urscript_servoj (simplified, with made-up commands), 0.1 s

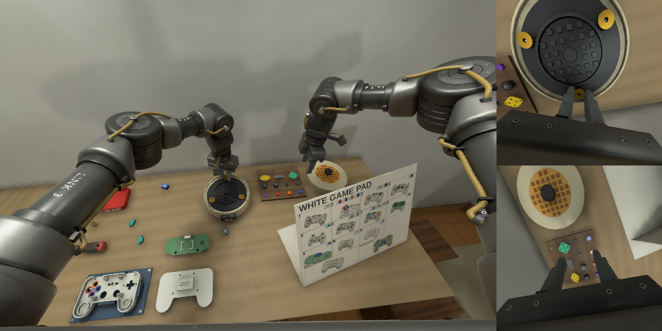R joints 100 21 -120 78 -66 12 55, 624 -249 156, 0 0 -100, -100 -5 0, 50. L joints 82 1 -105 50 -73 3 -59, 636 71 77, 0 0 -100, 33 94 0, 19. Torso joints 803. Base. Camera 156 -28 700, 65 1 -76, -1 -100 -2
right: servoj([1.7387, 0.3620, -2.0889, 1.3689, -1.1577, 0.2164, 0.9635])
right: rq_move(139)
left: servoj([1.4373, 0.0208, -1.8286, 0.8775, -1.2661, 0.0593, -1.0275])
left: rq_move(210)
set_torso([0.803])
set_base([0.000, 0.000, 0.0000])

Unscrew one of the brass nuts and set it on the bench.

right: servoj([1.7427, 0.3609, -2.0886, 1.3689, -1.1617, 0.2203, 0.9636])
left: servoj([1.4419, 0.0115, -1.8371, 0.8624, -1.2792, 0.0753, -0.4699])
left: rq_move(255)
set_torso([0.801])
set_base([0.000, 0.000, -0.0004])
